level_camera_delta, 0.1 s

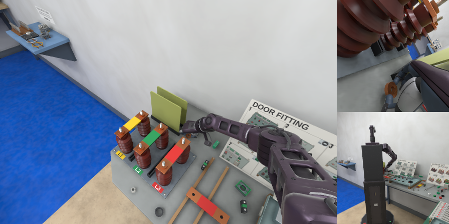R 98 695 450, 6 98 20, -96 0 29, 12, tips 14 21 91, 14 55 91, 5 37 55, -8 34 49, -18 34 45. Base. Head -9 49. Camera 715, 0 75 66, 100 0 0

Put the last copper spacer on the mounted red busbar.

R500462500500500500488t500506498i501492497m500500499r500501499l500500499 B500500500
